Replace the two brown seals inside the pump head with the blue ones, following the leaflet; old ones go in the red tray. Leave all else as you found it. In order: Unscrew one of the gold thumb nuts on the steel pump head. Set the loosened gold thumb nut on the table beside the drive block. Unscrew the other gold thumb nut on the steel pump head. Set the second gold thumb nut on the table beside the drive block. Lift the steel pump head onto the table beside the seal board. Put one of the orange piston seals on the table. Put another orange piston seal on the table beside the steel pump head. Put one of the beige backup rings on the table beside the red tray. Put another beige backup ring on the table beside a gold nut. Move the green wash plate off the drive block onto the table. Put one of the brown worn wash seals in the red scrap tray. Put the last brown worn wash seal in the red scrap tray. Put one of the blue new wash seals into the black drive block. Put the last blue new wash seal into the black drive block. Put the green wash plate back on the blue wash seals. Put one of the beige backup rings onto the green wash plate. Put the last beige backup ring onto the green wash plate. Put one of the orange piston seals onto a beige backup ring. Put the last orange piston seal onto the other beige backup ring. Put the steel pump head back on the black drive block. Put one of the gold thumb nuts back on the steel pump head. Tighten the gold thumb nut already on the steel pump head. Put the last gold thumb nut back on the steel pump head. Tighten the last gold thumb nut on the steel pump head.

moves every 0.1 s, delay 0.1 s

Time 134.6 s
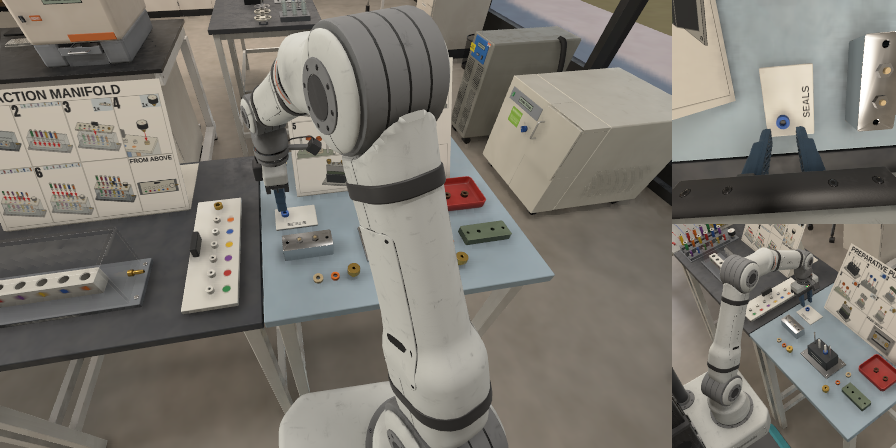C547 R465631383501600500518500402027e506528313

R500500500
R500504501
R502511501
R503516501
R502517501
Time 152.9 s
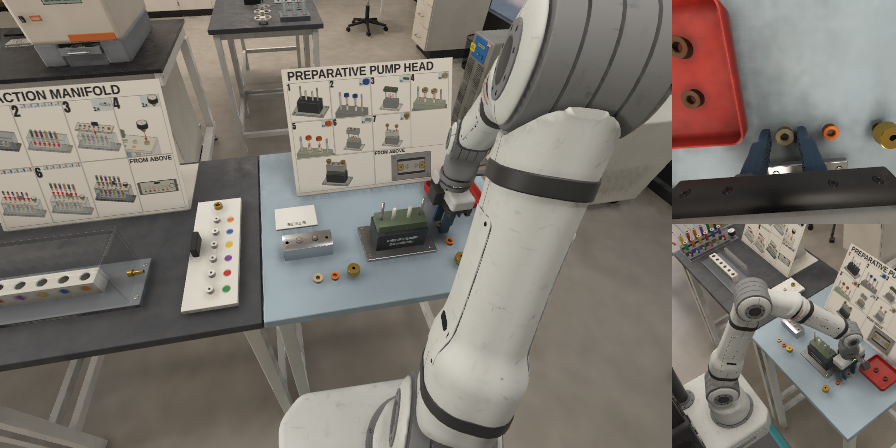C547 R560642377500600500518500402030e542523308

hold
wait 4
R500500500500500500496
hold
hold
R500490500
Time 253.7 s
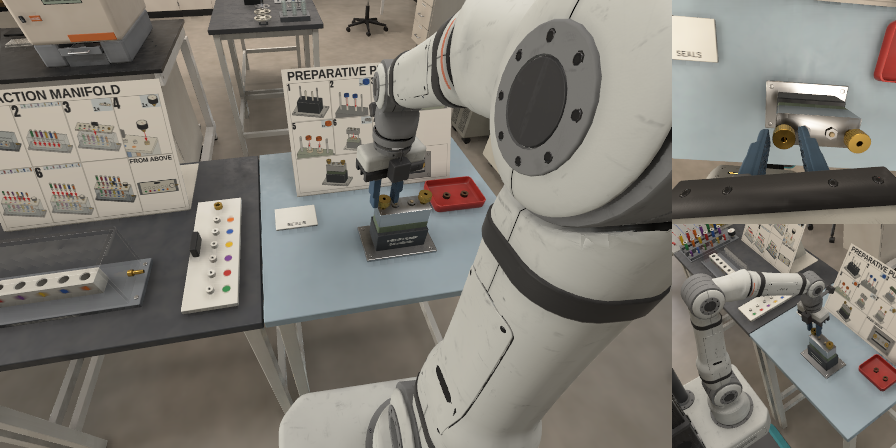C547 R521610364500600500594500533033e530514279

R500500500500487499500
R500500500500463499500
R500500500500445500500
R500500500499438500500
R501500500499438500500
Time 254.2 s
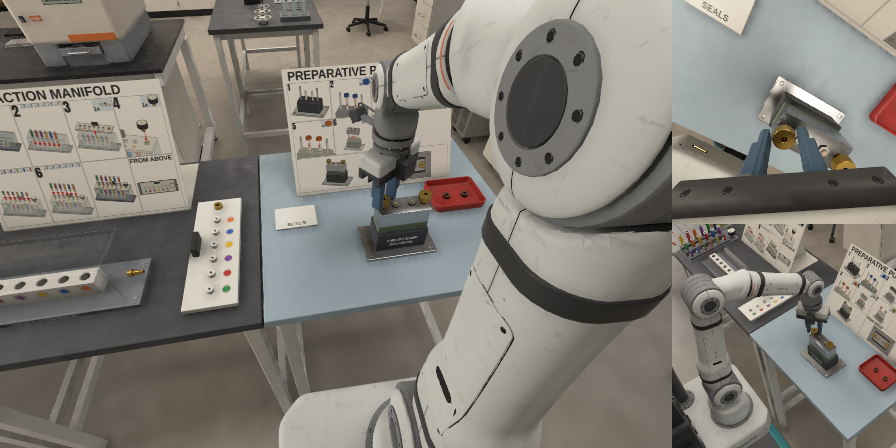C547 R521610364500600500553500585030e530514279

R500500500499438500500
R500499500500438500500
R500499500500438500500
R500500500499438500500
R500500500499438500500
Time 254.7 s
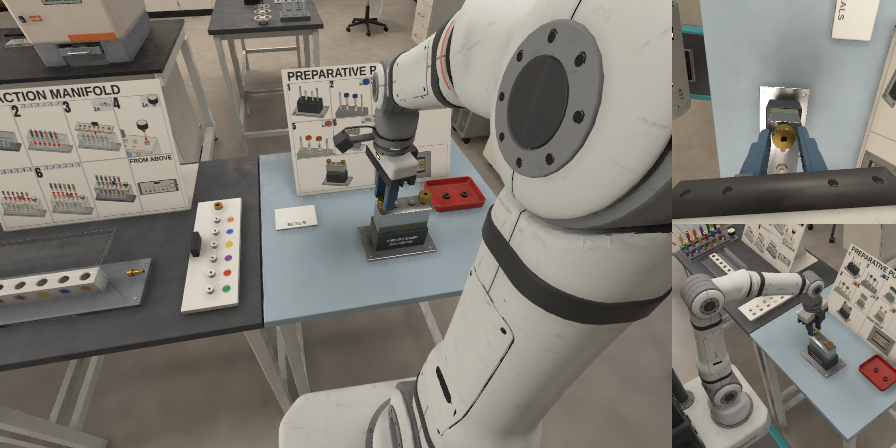C547 R521610364500600500448500585030e530514279

R500500500499438500500
R500500499500438500500
R500500500500438500500
R500500500499438500500
R500500500499438500500
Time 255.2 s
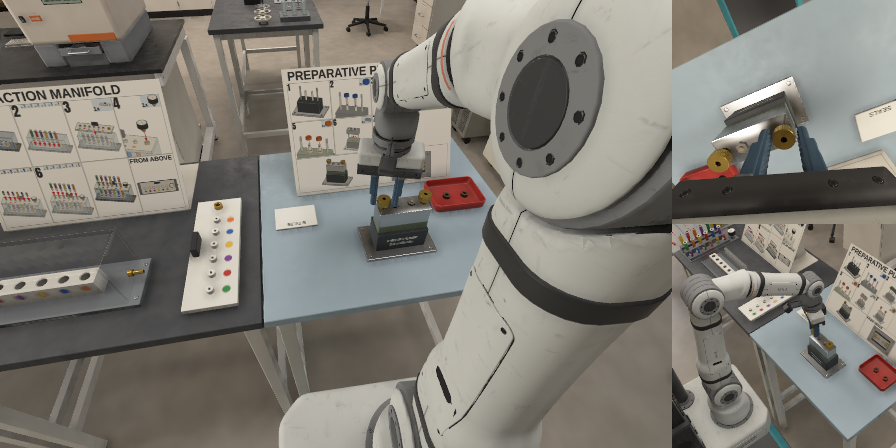C547 R521610364500600500400500491030e530514279

R500500500500438500500
R500499500500438500500
R500499500500437500500
R500500500499437499500
R500500500500438499500
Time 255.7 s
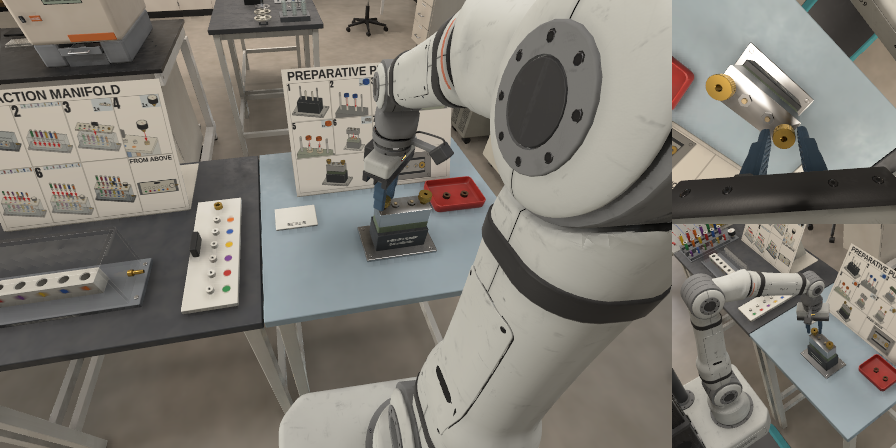C547 R521610364500600500465500406030e530514279

R500500500500438500500
R500500500499438500500
R501500500499438500500
R500500500500438500500
R500500500500438500500
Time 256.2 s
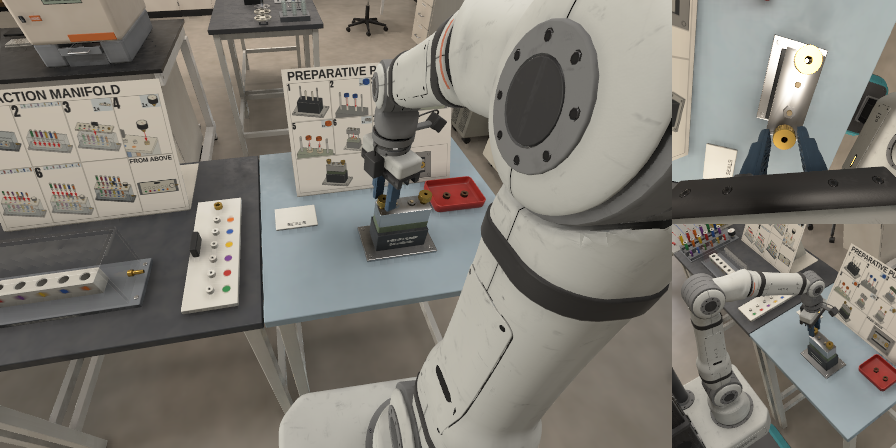C547 R521610364500600500568500427030e530514279

R500500500500438500500
R500500500500451500469
R500499500500475500500
R500499500500493500500
hold
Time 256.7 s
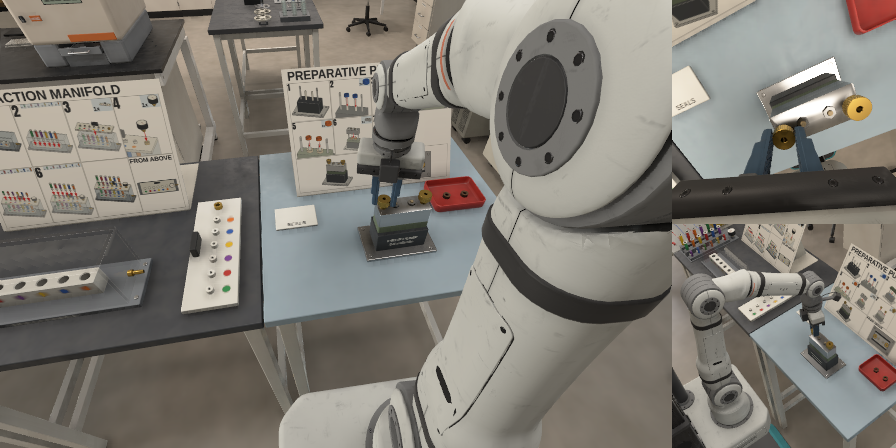C547 R521610364500600500599500485024e530514279

R500499500500514500500
R500500500500537500500
R500500500500555500500
R500500500500561500500
R500500500501562500500
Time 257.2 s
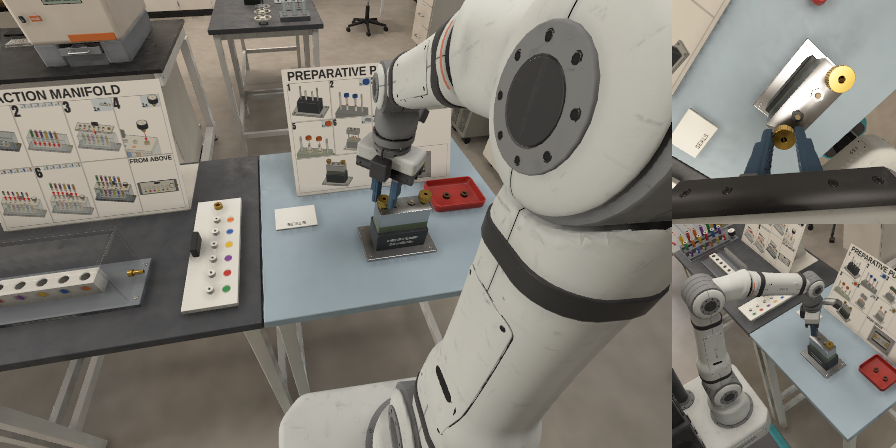C547 R521610364500600500568500427024e530514279

R500500500501562500500
R500500500501562500500
R500500500501562500500
R500500500501563500500
R500499500501563500500
